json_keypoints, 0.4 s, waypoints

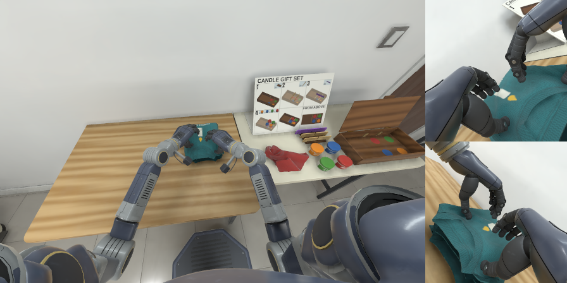R 518 -64 879, 43 31 -85, 70 47 53, 54, tips 17 10 124, 21 79 125, 4 80 125, -13 80 121, -28 82 109. L 565 17 884, 43 -31 -85, -69 49 -53, 49, tips 15 -15 124, 21 -79 125, 4 -80 125, -12 -80 122, -28 -82 109. Base. Head -8 52. Camera 105 -11 1439, 61 -8 -79, -14 -99 0
{"right": {"points": [465.8, -100.6, 981.0, 491.7, -81.5, 859.6, 544.0, -46.3, 899.0], "thumb": [17.0, 10.2, 124.0], "index": [21.2, 79.4, 125.2], "middle": [4.1, 79.6, 125.4], "ring": [-12.6, 79.9, 121.5], "little": [-27.8, 82.0, 109.1]}, "left": {"points": [512.6, 54.2, 985.2, 540.6, 34.2, 865.1, 588.5, 0.1, 902.0], "thumb": [15.4, -14.8, 123.8], "index": [20.7, -78.9, 125.4], "middle": [3.9, -79.5, 125.0], "ring": [-12.5, -80.1, 121.9], "little": [-27.9, -81.8, 109.0]}, "base": [0.0, 0.0, 0.000], "head": [-0.137, 0.908]}

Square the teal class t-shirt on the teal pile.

{"right": {"points": [467.3, -99.3, 976.0, 494.0, -79.7, 855.0, 545.3, -45.0, 894.1], "thumb": [15.0, 10.7, 125.0], "index": [21.2, 79.7, 125.2], "middle": [4.1, 79.8, 125.3], "ring": [-12.6, 80.1, 121.5], "little": [-27.8, 82.2, 109.0]}, "left": {"points": [516.1, 54.8, 985.2, 542.0, 35.1, 864.4, 591.0, -0.2, 901.4], "thumb": [14.3, -13.6, 124.7], "index": [20.7, -79.0, 125.4], "middle": [4.0, -78.9, 125.0], "ring": [-12.4, -80.3, 121.9], "little": [-27.7, -81.8, 108.9]}, "base": [-0.1, 0.0, 0.001]}
